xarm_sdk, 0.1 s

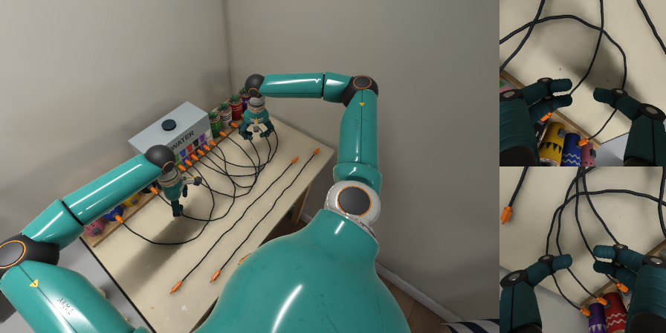R 527 -348 101, 1 -2 -100, 62 78 -1, 26, tips 0 -22 130, 12 21 130, -12 21 131. L 473 24 101, 4 1 -100, -82 57 -3, 26, tips 0 22 129, 12 -21 131, -12 -21 130. Base. Camera 49 84 786, 46 -38 -81, -65 -76 -2
right.set_servo_cartesian([526.9, -348.3, 101.0, -179.5, 0.9, 141.5])
right.set_gripper_position(173)
right.move_thumb(0.0, -21.9, 129.6)
right.move_index(11.5, 20.8, 130.5)
right.move_middle(-11.5, 20.9, 130.6)
left.set_servo_cartesian([473.0, 24.1, 101.3, -178.2, 1.7, -124.9])
left.set_gripper_position(173)
left.move_thumb(0.0, 22.0, 129.3)
left.move_index(11.5, -21.0, 130.5)
left.move_middle(-11.5, -20.7, 130.2)
base.move(0.0, 0.0, 0.0)

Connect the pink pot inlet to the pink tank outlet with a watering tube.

right.set_servo_cartesian([502.9, -362.2, 101.0, -179.3, 0.5, 132.5])
right.move_thumb(0.0, -21.8, 129.6)
right.move_index(11.5, 20.9, 130.7)
right.move_middle(-11.5, 20.6, 130.4)
left.set_servo_cartesian([444.6, 50.2, 100.3, -180.7, 1.6, -116.0])
left.set_gripper_position(177)
left.move_thumb(0.0, 21.9, 129.3)
left.move_index(11.5, -21.0, 130.8)
left.move_middle(-11.5, -21.8, 129.9)
base.move(0.1, 0.0, 0.0)
